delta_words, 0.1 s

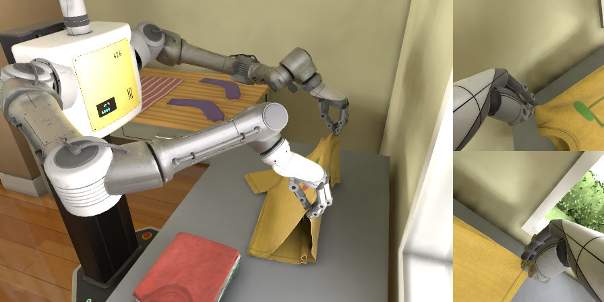R 158 528 603, 8 100 -3, 92 -8 -38, 0, tips 18 47 131, 24 63 135, 7 63 135, -11 58 131. L 302 528 953, 8 100 -3, -92 8 38, 0, tips 20 -56 130, 29 -63 136, 6 -52 132, -11 -54 131. Base. Camera 700, -3 53 85, 100 5 0

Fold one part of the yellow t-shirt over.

R up 2t502521490i498483493m500492497r500500500 L up 1 away 1 tipaway 0t502481490i493520491m500502499r500499500
